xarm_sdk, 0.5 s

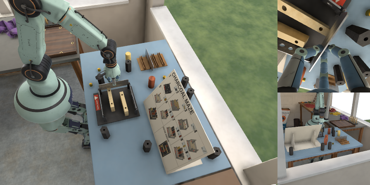R 339 -91 97, -2 -3 -100, 1 100 -3, 0, tips 0 -10 146, 6 4 146, -5 4 145. Base. Camera 321 -721 932, 14 53 -84, 97 -24 1
arm.set_servo_cartesian([338.9, -91.1, 96.6, -178.2, -1.0, 179.5])
arm.set_gripper_position(1)
arm.move_thumb(0.0, -10.3, 146.5)
arm.move_index(6.3, 3.6, 146.3)
arm.move_middle(-5.5, 4.0, 145.4)
base.move(0.0, 0.0, 0.0)

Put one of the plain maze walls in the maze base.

arm.set_servo_cartesian([336.9, -89.6, 65.4, -178.1, -1.0, 179.6])
arm.set_gripper_position(0)
arm.move_thumb(-1.0, 1.7, 140.5)
arm.move_index(-2.7, -5.4, 140.3)
arm.move_middle(5.1, -3.3, 137.4)
base.move(0.0, -0.2, 0.0)
